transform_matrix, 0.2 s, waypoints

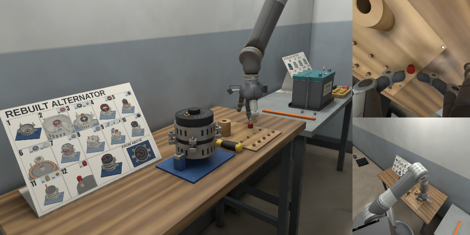R 205 -474 34, 0 0 -100, -44 -90 0, 25, tips 0 -26 158, 30 124 157, 0 23 160, -30 125 157. Base. Camera 900 428 433, -34 -88 -31, -92 38 -7
matrix: 0.900 -0.436 -0.002 0.205 -0.436 -0.900 0.003 -0.474 -0.003 -0.002 -1.000 0.034; gripper: 0.025; thumb: 0.000 -0.026 0.158; index: 0.030 0.124 0.157; middle: 0.000 0.023 0.160; ring: -0.030 0.125 0.157
base: 0.000 0.000 0.000

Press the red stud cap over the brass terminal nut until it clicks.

matrix: 0.900 -0.437 -0.002 0.204 -0.437 -0.900 0.002 -0.474 -0.002 -0.001 -1.000 0.023
